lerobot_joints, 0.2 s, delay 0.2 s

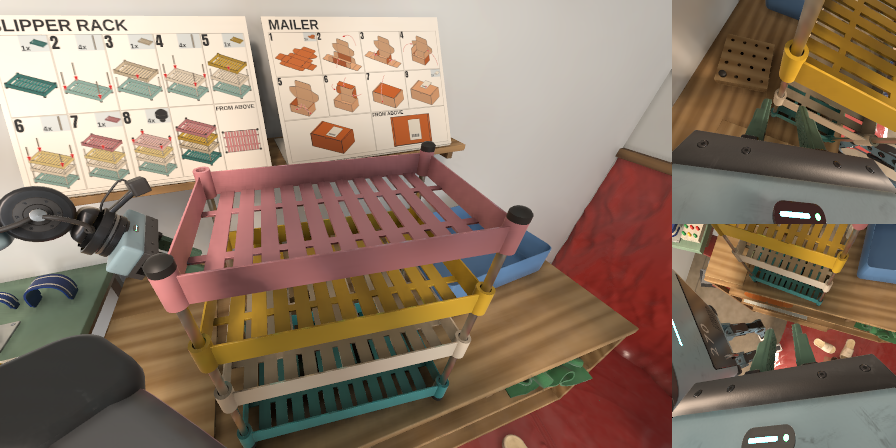R joints 99 48 -29 138 -65 96 20, 297 -147 459, 15 55 -82, 96 -27 0, 24. L joints 103 112 -86 127 -70 46 -28, 375 434 287, 57 -40 -72, -58 -82 0, 35. Torso joints 455. Base. Head 27 36. Camera 162 40 637, 72 37 -59, 45 -89 0
{"right_j1.pos": 99.3, "right_j2.pos": 48.0, "right_j3.pos": -29.1, "right_j4.pos": 137.8, "right_j5.pos": -65.0, "right_j6.pos": 96.4, "right_j7.pos": 19.9, "right_grip.pos": 22, "left_j1.pos": 103.4, "left_j2.pos": 111.5, "left_j3.pos": -86.0, "left_j4.pos": 127.2, "left_j5.pos": -70.3, "left_j6.pos": 45.5, "left_j7.pos": -28.0, "left_grip.pos": 32, "t1.pos": 455.2, "forward.pos": 0.0, "left.pos": 0.0, "turn_left.pos": 0.0, "pan.pos": 26.9, "tilt.pos": 35.9}

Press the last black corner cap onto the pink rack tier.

{"right_j1.pos": 99.4, "right_j2.pos": 48.0, "right_j3.pos": -29.1, "right_j4.pos": 137.7, "right_j5.pos": -65.0, "right_j6.pos": 96.5, "right_j7.pos": 20.0, "right_grip.pos": 22, "left_j1.pos": 98.4, "left_j2.pos": 102.1, "left_j3.pos": -93.4, "left_j4.pos": 118.0, "left_j5.pos": -84.5, "left_j6.pos": 32.7, "left_j7.pos": -15.4, "left_grip.pos": 32, "t1.pos": 454.9, "forward.pos": 0.0, "left.pos": 0.0, "turn_left.pos": 0.0, "pan.pos": 26.8, "tilt.pos": 36.0}
